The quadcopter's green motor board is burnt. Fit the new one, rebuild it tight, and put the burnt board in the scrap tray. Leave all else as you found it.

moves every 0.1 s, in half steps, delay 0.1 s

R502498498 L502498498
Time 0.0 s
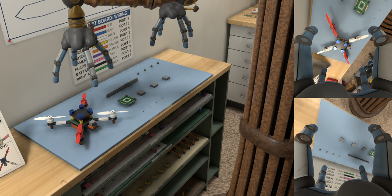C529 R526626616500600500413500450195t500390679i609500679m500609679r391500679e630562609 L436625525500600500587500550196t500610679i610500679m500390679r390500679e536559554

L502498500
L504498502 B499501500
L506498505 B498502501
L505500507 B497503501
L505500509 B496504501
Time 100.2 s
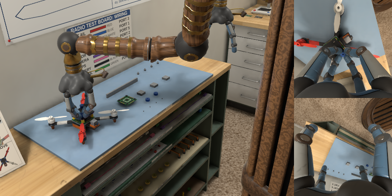C529 R581635619500600500417500444195t500390679i609500679m500609679r391500679e670576565 L431661509501600501597500476015t500517679i517500679m500483679r483500679e535585498

L498498496498392500500e496438568
L498498496498392500500
L498498498498392500500
L500498496498392500500
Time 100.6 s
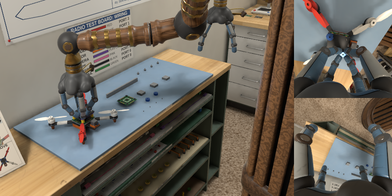C529 R581635619500600500417500444195t500390679i609500679m500609679r391500679e670576565 L432661509501600501589499546015t500517679i517500679m500483679r483501679e534575509

L500498496500392500500
L498498498500392500500e477436548
L498498498498392500500
L498498498498394500500
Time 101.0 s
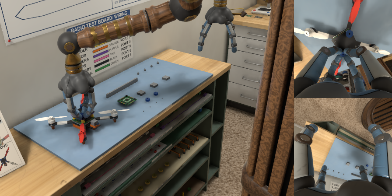C529 R581635619500600500417500444195t500390679i609500679m500609679r391500679e670576565 L432661509501600501526499597015t500517679i517500679m500483679r483501679e530562520

L500498498498396500500
L498498498498398500500
L498498498500398500500e470446525
L498498498500396500500
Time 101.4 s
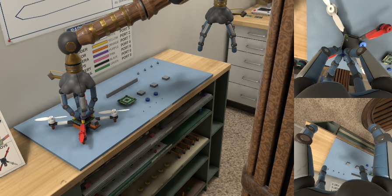C529 R581635619500600500417500444195t500390679i609500679m500609679r391500679e670576565 L432661509501600500449500586015t500517679i517500679m500483679r483501679e525550527

L498498498498396500500
L498498498498398500500
L498498498500404500500t500495497i491498495m498509495r509501495
L498498498500438500500t500498499i497499498m499503498r503500498e475470508
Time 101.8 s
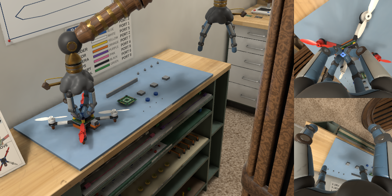C529 R581635619500600500417500444195t500390679i609500679m500609679r391500679e670576565 L432661509501600500403500525015t500517679i517500679m500483679r483501679e519539532

L498496498500474500500t500501500i501500500m500499500r499500500
Lt500501500i501500500m500499500r499500500
Lt500502500i501500500m500499500r498500500
Lt500502500i502500500m500498500r498500500
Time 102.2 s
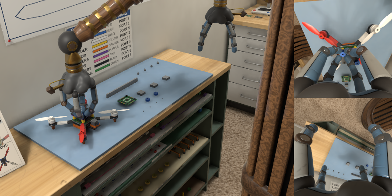C529 R581635619500600500417500444195t500390679i609500679m500609679r391500679e670576565 L432661509500600501400500495018t500519679i519500679m500481679r482500679e516534533

Lt500505500i504500500m500495500r494500500
L498500496500500500500t500504500r495500500
Lm500497500
hold
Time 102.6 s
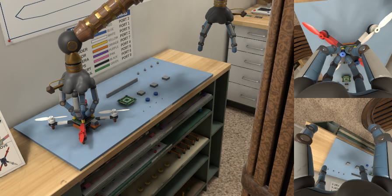C529 R581635619500600500417500444195t500390679i609500679m500609679r391500679e670576565 L432661509500600501400500496028t500524679i523500679m500476679r476500679e516534533

L500500496500524500500
L500500498500564500500
L500500498500594500500
L500500498500602500500
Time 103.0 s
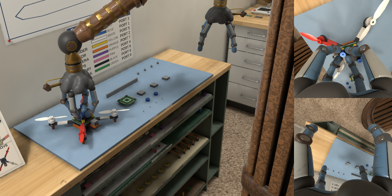C529 R581635619500600500417500444195t500390679i609500679m500609679r391500679e670576565 L432661509500600500407500537028t500524679i523500679m500476679r476500679e520540531

L500500496502602500500e526546482
L498500496502604500500
L498500496502604500500
L500500496502602500500
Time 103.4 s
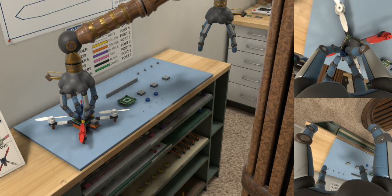C529 R581635619500600500417500444195t500390679i609500679m500609679r391500679e670576565 L432661509500600500452501588028t500524679i523500679m500476679r476500679e525548528

L498500496502602500500
L498500498502606500500e519554466
L500500498502608500500
L500500498502608500500
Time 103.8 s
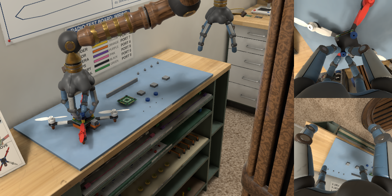C529 R581635619500600500417500444195t500390679i609500679m500609679r391500679e670576565 L432661509500600500539500592028t500524679i523500679m500476679r476500679e532564518

L498502496502606500500
L498500496502606500500e506556452
L500500496500608500500
L500500496500608500500
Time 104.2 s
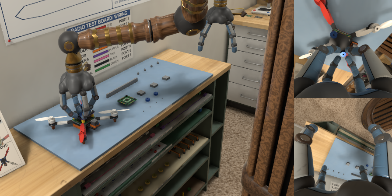C529 R581635619500600500417500444195t500390679i609500679m500609679r391500679e670576565 L432661509500600500594500534028t500524679i523500679m500476679r476500679e535577507

L498502496502608498500
L498500496502608498500e490552439
L498500496502608500500
L498500498502608500500
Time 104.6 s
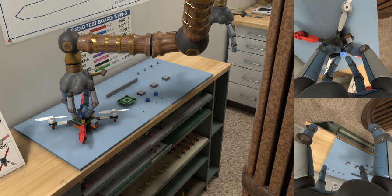C529 R581635619500600500417500444195t500390679i609500679m500609679r391500679e670576565 L431661509500600500589500454028t500524679i523500679m500476679r476500679e535589492

L500502496502608498500e480544434
L500500496502608498500
L498500498502608500500
L498500496502608500500e474528439
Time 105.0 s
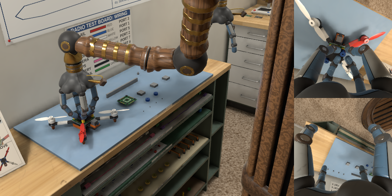C529 R581635619500600500417500444195t500390679i609500679m500609679r391500679e670576565 L432661509500600499536499407028t500524679i523500679m500476679r476500679e532597480

L498500496502606498500
L498500498502606498500e474518453
L500500496502608500500
L498500496502606500500e481512466
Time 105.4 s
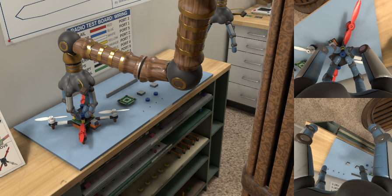C529 R581635619500600500417500444195t500390679i609500679m500609679r391500679e670576565 L432661509500600499447500415028t500524679i523500679m500476679r476500679e525604464

L498500496502602500500
L500498498502602500500
L500498498502602500500e488502483
L500500498502602500500
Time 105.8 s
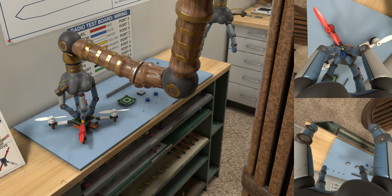C529 R581635619500600500417500444195t500390679i609500679m500609679r391500679e670576565 L432661509500600499405500469028t500524679i523500679m500476679r476500679e522605459

L500500498502598500500t500499500i498500500m500501500r502500500
L498500496502570500500t500495500i494500500m500505500r506500500
L498498496502534500500
L500498498500510500500t500495500i494500500m500506500r506500500
